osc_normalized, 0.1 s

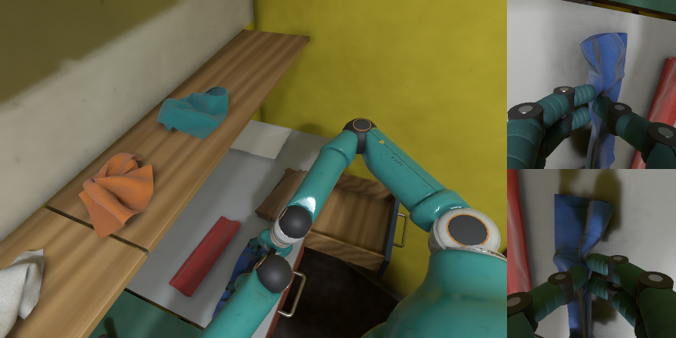R 483 -119 878, 40 6 -91, -91 -12 -40, 0, tips 0 -12 145, 12 4 147, -12 3 146. L 470 9 880, 40 5 -91, 90 13 41, 0, tips 0 10 146, 12 -4 146, -12 -6 147. Base. Camera 239 226 1659, 40 -58 -71, -86 -50 -7

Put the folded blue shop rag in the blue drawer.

[-0.002, -0.003, 0.016, -0.001, -0.034, 0.008, 1.00, 0.000, 0.000, 0.000, 0.000, 0.000, 0.000, 0.000, 0.000, 0.000, -0.006, -0.004, 0.016, -0.001, -0.033, 0.004, 1.00, 0.000, 0.000, 0.000, 0.000, 0.000, 0.000, 0.000, 0.000, 0.000, 0.000, 0.000, 0.000]
